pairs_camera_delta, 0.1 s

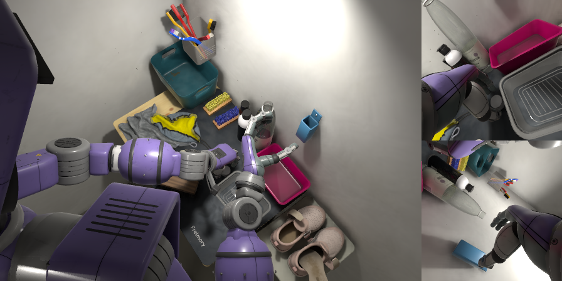R 166 -16 743, 82 -53 21, -57 -72 39, 76, tips 15 2 125, 21 92 125, 4 92 125, -12 93 122. L 46 89 978, 5 44 90, -71 64 -28, 43, tips 15 -18 124, 24 -75 125, 6 -76 125, -10 -40 66. Camera 957, -5 -44 -90

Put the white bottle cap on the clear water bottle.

R: position x=+0 y=+0 z=+0 thumb thumb_x=+0 thumb_y=+0 thumb_z=+0 index index_x=+0 index_y=+1 index_z=+1 middle middle_x=+0 middle_y=+0 middle_z=+0 ring ring_x=+0 ring_y=+0 ring_z=+0 | L: position x=+1 y=+7 z=+13 rotation rx=+0.2 ry=+0.1 rz=+0.0 grip=+1 thumb thumb_x=+0 thumb_y=+0 thumb_z=+0 index index_x=+0 index_y=+0 index_z=+0 middle middle_x=+0 middle_y=+0 middle_z=+0 ring ring_x=+0 ring_y=+0 ring_z=-1
